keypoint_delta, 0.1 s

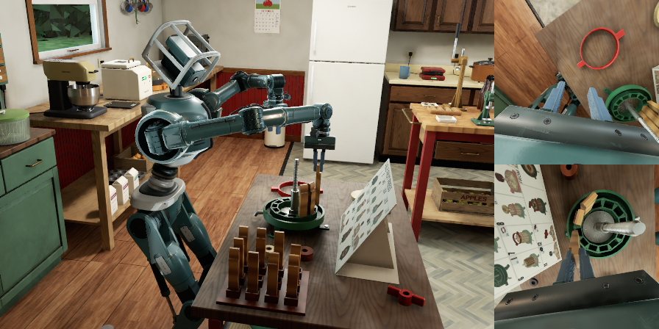R 274 571 1565, -2 98 -20, -98 2 19, 11. L 128 518 1894, 0 100 0, 59 -1 -81, 44. Base. Camera 799, 1 34 94, 100 -2 0

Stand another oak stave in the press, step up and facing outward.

R495504497490501503511500498 L500500500 B500500500
